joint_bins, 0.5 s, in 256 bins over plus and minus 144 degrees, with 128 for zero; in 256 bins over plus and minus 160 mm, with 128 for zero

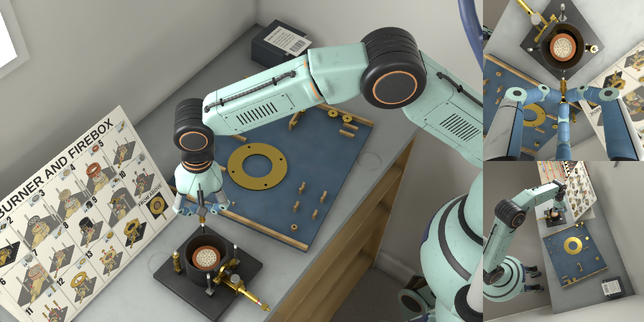R joints -38 40 73 -3 62 25, 470 377 159, -1 1 -100, 97 26 0, 7, tips 0 -12 132, 10 5 132, -10 6 132. Torso joints 308. Base. Camera -48 901 1229, 39 -49 -78, -79 -61 0

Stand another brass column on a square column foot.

128 129 129 128 127 128 0 128 128 128 128 128 128 128 128 128 128 128 128 128
